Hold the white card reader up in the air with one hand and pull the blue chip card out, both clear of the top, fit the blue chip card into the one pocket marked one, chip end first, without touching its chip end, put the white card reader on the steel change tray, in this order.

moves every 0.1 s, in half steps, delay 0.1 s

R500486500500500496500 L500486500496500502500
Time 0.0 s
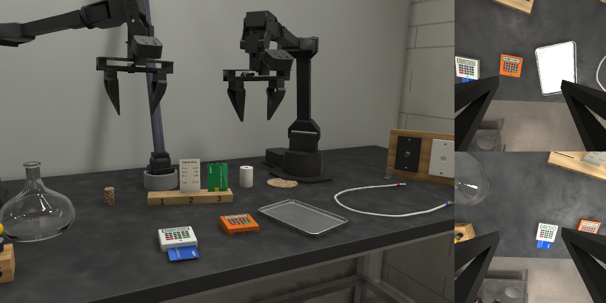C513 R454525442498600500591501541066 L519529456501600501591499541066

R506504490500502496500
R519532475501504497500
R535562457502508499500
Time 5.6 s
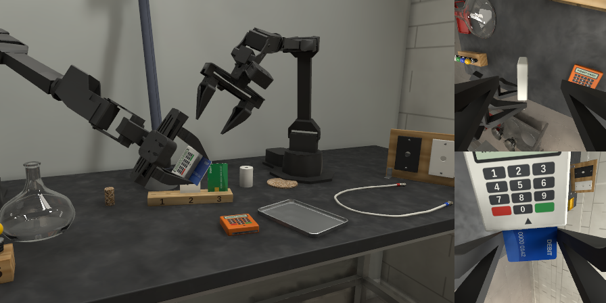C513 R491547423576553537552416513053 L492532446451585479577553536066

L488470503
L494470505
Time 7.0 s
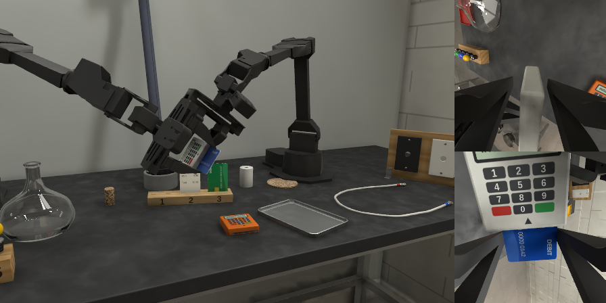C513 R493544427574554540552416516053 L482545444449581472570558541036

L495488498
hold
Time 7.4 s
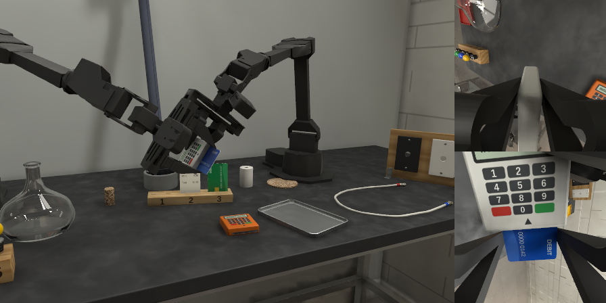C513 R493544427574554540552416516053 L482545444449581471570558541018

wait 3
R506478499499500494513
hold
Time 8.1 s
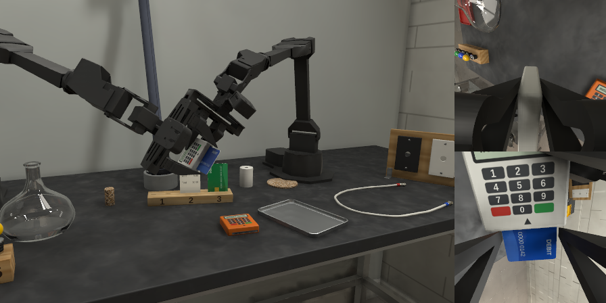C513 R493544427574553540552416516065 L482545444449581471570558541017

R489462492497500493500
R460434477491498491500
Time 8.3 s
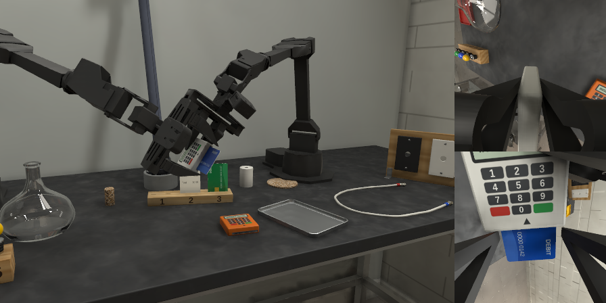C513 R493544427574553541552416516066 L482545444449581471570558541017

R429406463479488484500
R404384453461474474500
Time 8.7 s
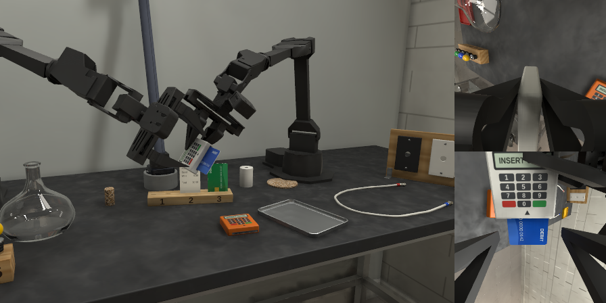C513 R486536423574553541546415526066 L482545444449581472570558541017

R406384489422444475500 L503468501452550501500
R426400511418438477500 L504460500438564501500
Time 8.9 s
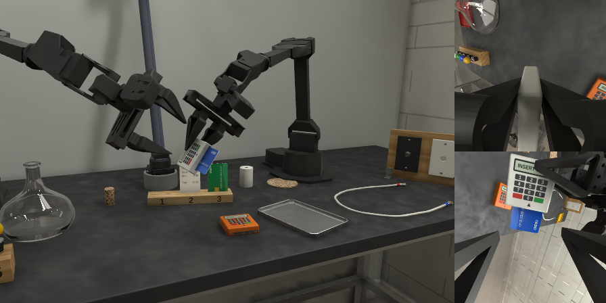C513 R477529419573555540536419546066 L482546444448581471573559534017

R450416530416434478500 L507454497429568500500
R470436543419432479500 L505456496426570498500
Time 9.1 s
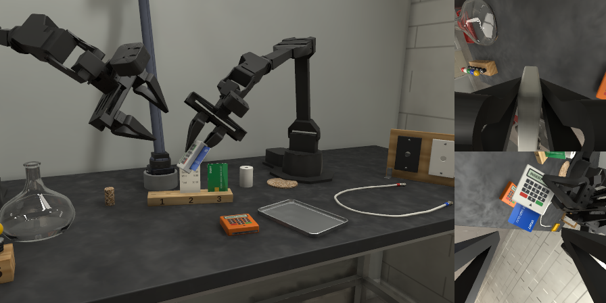C513 R471523419569561540522430568066 L482547444444577470579561510017

R482448555422430480500 L503458496425568496500
R486454560423430479500 L501460497424566494500
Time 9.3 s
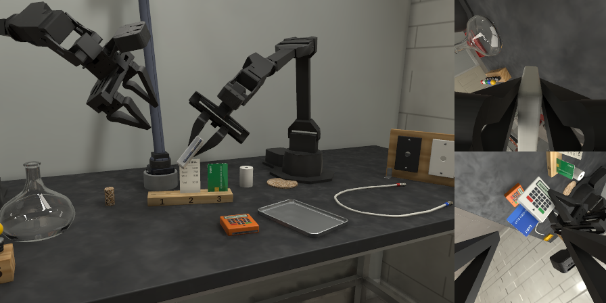C513 R468520421564566538505447585066 L483546444438572469579559480017

R490460553431434484500 L501460497421564493500
R495470545440442491500 L501460497419562492500
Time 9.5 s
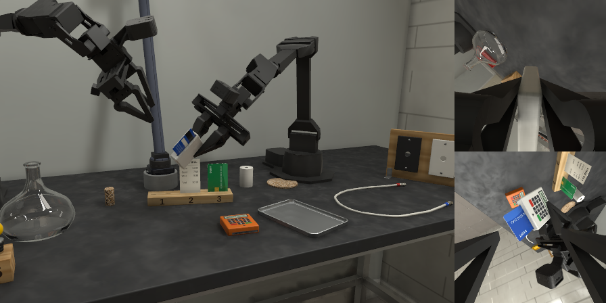C513 R467519426559572537484465593066 L482546444434568468573549453017

R502474532458458500500 L503460496424554494500
R509474520472478507500 L503460496433542499500
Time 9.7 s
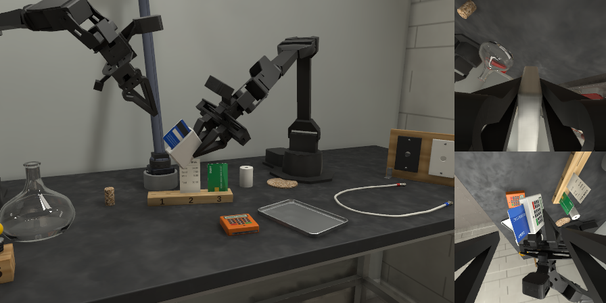C513 R466519430554577534467482593066 L482546444430563468562533429017

R513478509485492510500 L503460496451528504500
L503460496469514506500
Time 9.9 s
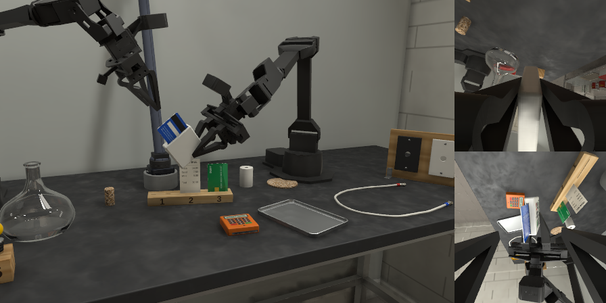C513 R467518432550581532459490591066 L482546444426559467551516415017

hold
hold
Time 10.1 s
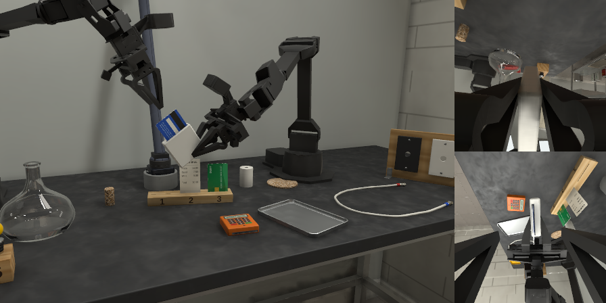C513 R467517433546583530459490591066 L482546444424556466545508411017

hold
R509498509504498494487
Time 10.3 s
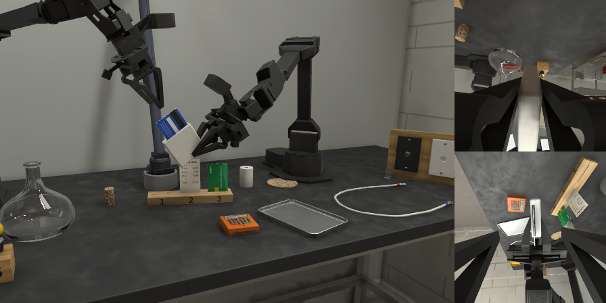C513 R468517433546584529459491591066 L482545444424555466545507411017

R518514518506498490467
R528530526510496489500
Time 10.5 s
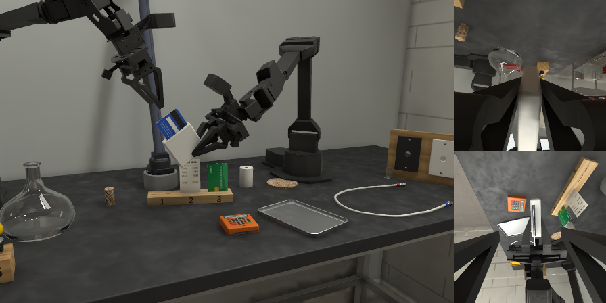C513 R468517433546584529459491591061 L482545444424555466545508411017

R532538529509498491468
R531536527507498492500
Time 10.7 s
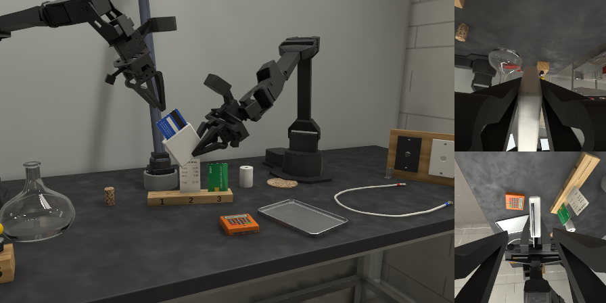C513 R470520434548582532458490590043 L482545444424555466545508411017

R526528523
R517516516
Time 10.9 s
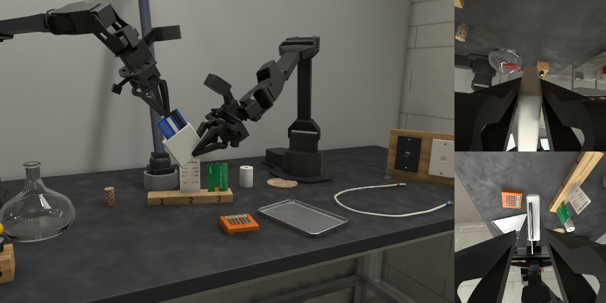C513 R472523436549580534457489590025 L482545444424555466545508411017

hold
hold
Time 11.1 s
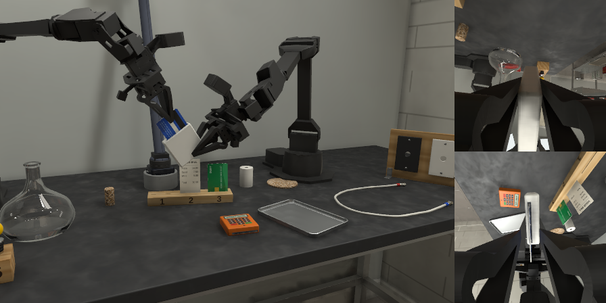C513 R474526437550580534457488589020 L482545444424555466545508411017

R502494504501500497480
hold
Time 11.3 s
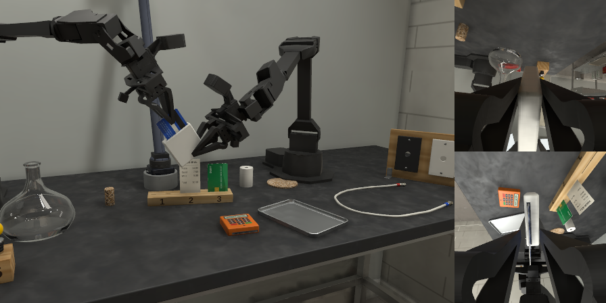C513 R474526438550580534457488589020 L482545444424555466545508411017

hold
hold
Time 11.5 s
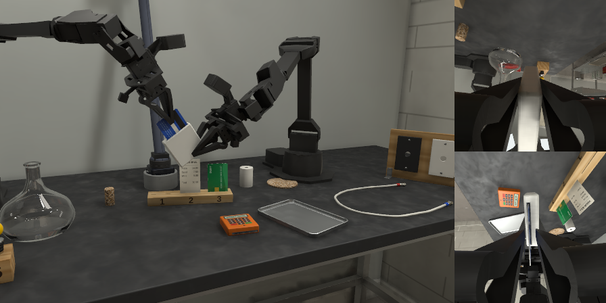C513 R474526438550580534457488589007 L482545444424555466545508411017

L504464498494498505500
hold
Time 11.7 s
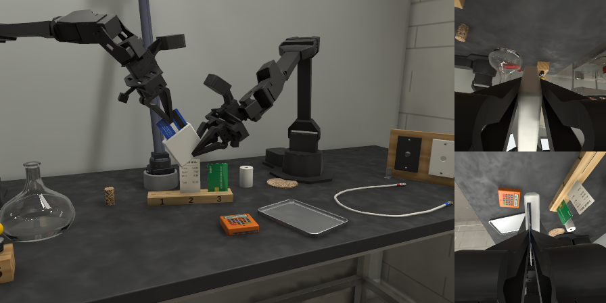C513 R474526438550580534457488590000 L482545444424555466545507411017

hold
R495470498497498495500
R488450493496500491500 L504464498
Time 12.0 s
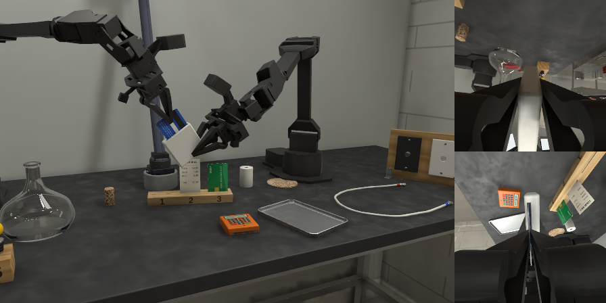C513 R474526438550580534457488590000 L482545444424555466545507411017

R479436488
R472424482
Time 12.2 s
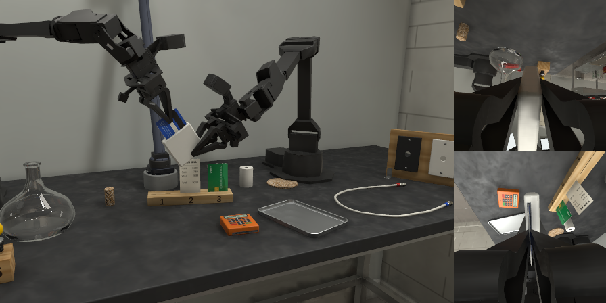C513 R474526438549580535457487589000 L482545444423555466545508411017

R464412475
R457404465495504489500
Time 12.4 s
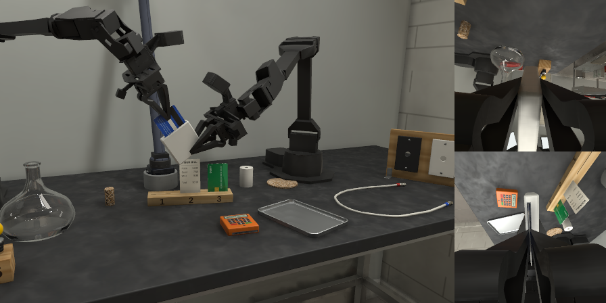C513 R472524438549580536457487589000 L481544445423554466544508411017

R453400458
R454400455
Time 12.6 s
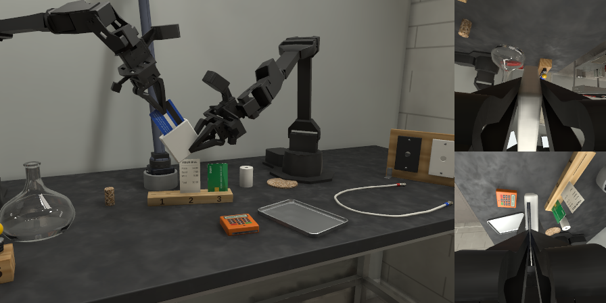C513 R470521438548580536456486589000 L481543445422553466544508411017

R464412462
hold
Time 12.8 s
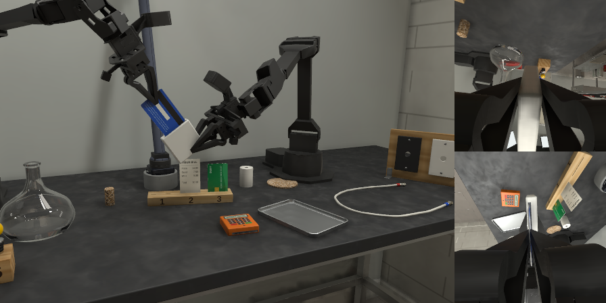C513 R466515433550580534458487590000 L482544444423554465545507411017

hold
hold
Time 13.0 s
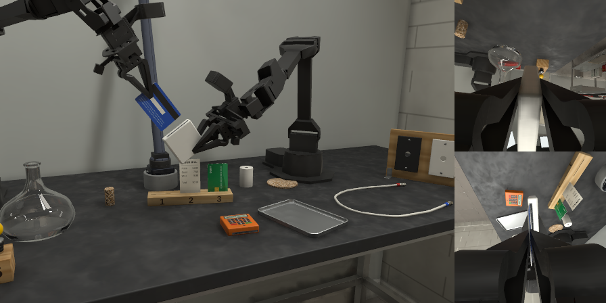C513 R465513432550580534459488590000 L483544444423554465545507411017

R484478527496502500500 L520472506506488513500
R475490554494506510500 L542466513518476520500
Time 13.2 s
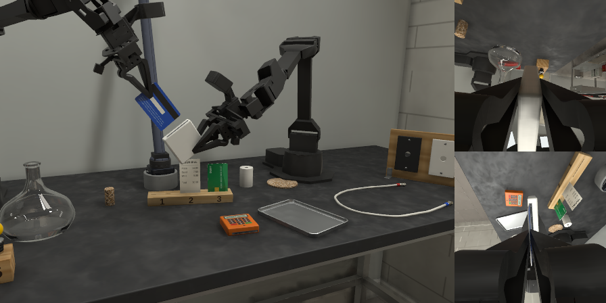C513 R465513432550580534459488590000 L483544444423554465545507411017

R469508588492510521500 L566460517530464530500
R472522609491510527500 L581456517535456532500
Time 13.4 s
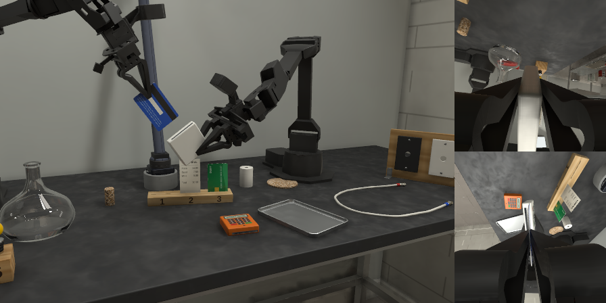C513 R464514435547582531462487592000 L486544445423553464551517415017

R479538614489512532500 L585462519538456533500
R485548613487512533500 L585468519540454532500
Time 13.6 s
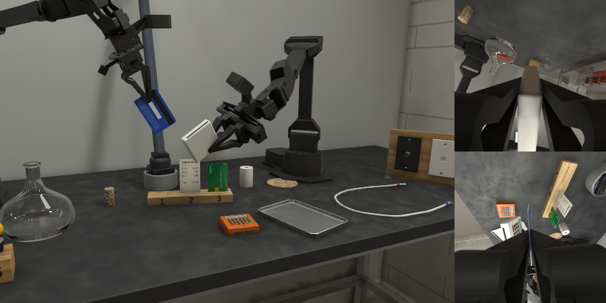C513 R462517444540587529467485593000 L492543446424551461559530425017

R488546610489514532500 L585476521540456532500
R490548609489514532500 L587486520540456532500
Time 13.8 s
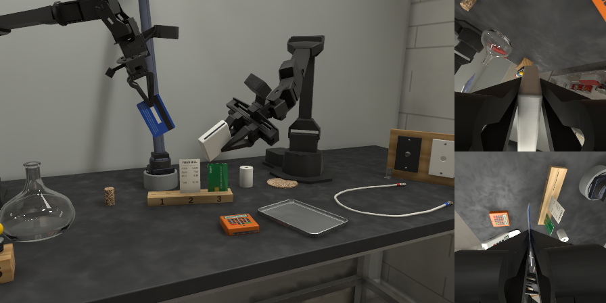C513 R461521454533591524473485595000 L499543448425551457565545438017

R489550603490514531500 L587500520540456532500
R489556598491512527500 L587514520541454531500
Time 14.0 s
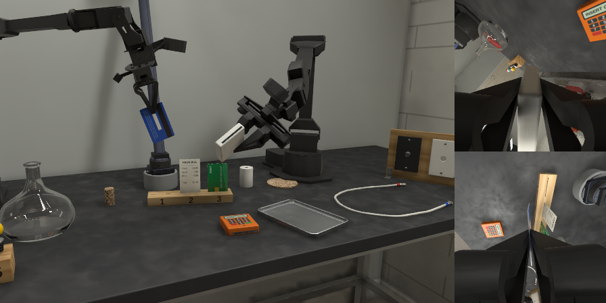C513 R460527463524595521479484597000 L506544449426550455568557453017

R489572583491510522500 L585536519543454530500
R488592563493508519500 L582556518545454529500
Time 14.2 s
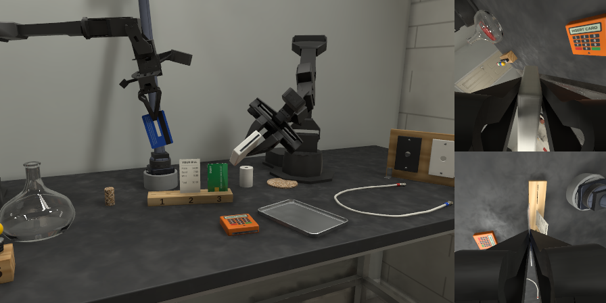C513 R459532471516597518484485598000 L513547451429551452568568471017

R489612541 L582568518543454530500
R492616521499500507500 L583576520543454530500
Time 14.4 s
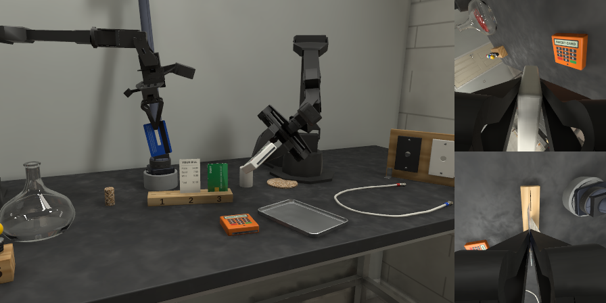C513 R458540476511598516487486598000 L520552452431552450565575489017

R497602508 L583586520545454529500
R499580503 L582586518545454529500
